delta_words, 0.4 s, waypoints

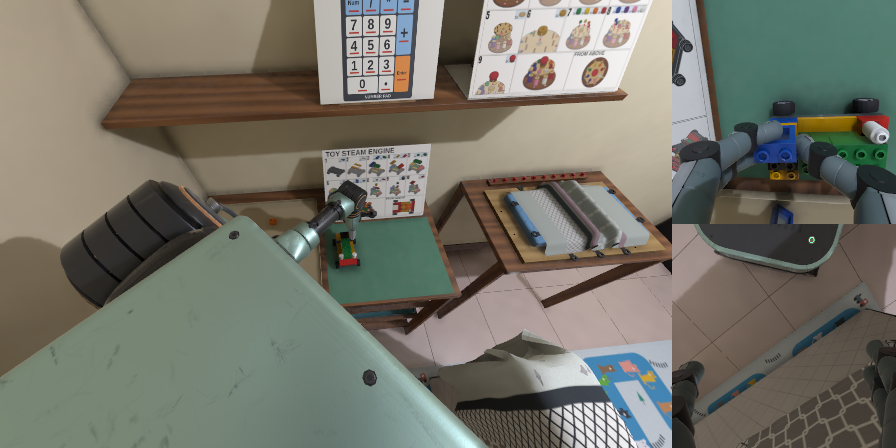R 275 997 -264, 0 100 0, 48 0 87, 126, tips 0 -75 146, 12 74 147, -12 74 147. L 59 787 498, 6 99 10, 2 10 -99, 16, tips 0 15 144, 12 -9 145, -12 -26 146. Base. Head 44 56. Camera 1685, 0 83 56, 100 0 0

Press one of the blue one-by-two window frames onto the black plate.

R right 0 tipaway 0t500500500i500500500m500500500 L left 1 down 3 near 1 tipnear 3 close 15t500481491i500497501m500534484 B500500500 E499500
